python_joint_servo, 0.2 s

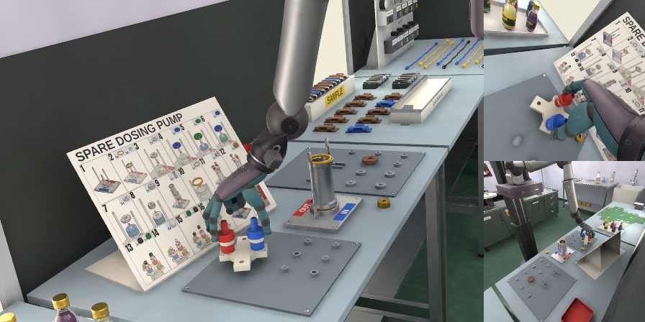R joints -30 84 -4 81 -2 -22 8, 552 257 876, 0 0 -100, 91 42 0, 85, tips 14 -3 125, 24 96 126, 6 97 125, -10 43 56, -22 42 51. Torso joints 971. Base. Camera -13 1119 1369, 50 -80 -32, -86 -49 -13
arm.servo_j([-0.519, 1.470, -0.077, 1.413, -0.036, -0.387, 0.139])
arm.gripper.move(0.085)
arm.move_thumb(0.014, -0.003, 0.125)
arm.move_index(0.024, 0.096, 0.126)
arm.move_middle(0.006, 0.097, 0.125)
arm.move_ring(-0.010, 0.043, 0.056)
arm.move_little(-0.022, 0.042, 0.051)
torso.move(0.971)
base.move(0.000, 0.000, 0.000)

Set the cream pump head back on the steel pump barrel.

arm.servo_j([-0.511, 1.340, -0.075, 1.529, -0.058, -0.376, 0.144])
arm.gripper.move(0.070)
arm.move_thumb(0.015, 0.016, 0.127)
arm.move_index(0.023, 0.086, 0.127)
arm.move_middle(0.007, 0.087, 0.125)
arm.move_ring(-0.010, 0.042, 0.056)
arm.move_little(-0.021, 0.041, 0.051)
